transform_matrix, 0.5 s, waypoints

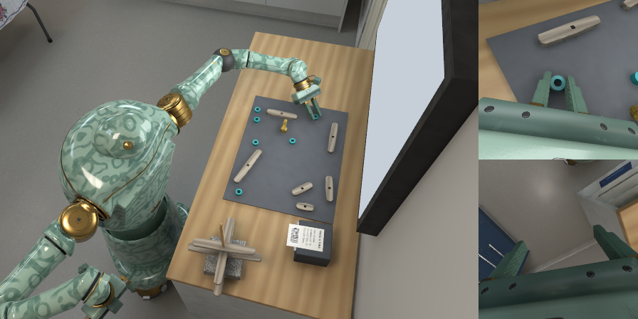R 338 -366 121, 0 0 -100, 9 100 0, 110. L 537 628 23, 68 -34 -66, -45 -90 0, 24. Base. Camera 770 -401 1239, -28 47 -84, 87 49 -1
right matrix: -0.996 0.090 0.000 0.338 0.090 0.996 0.000 -0.366 0.000 0.000 -1.000 0.121; gripper: 0.110
left matrix: 0.586 -0.446 0.676 0.537 -0.294 -0.895 -0.335 0.628 0.755 -0.002 -0.656 0.023; gripper: 0.024
base: 0.000 0.000 0.000

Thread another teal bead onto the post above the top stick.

right matrix: -0.996 0.090 0.000 0.338 0.090 0.996 0.000 -0.367 0.000 0.000 -1.000 0.121
left matrix: 0.576 -0.476 0.664 0.536 -0.314 -0.879 -0.358 0.586 0.754 -0.003 -0.657 0.084; gripper: 0.000
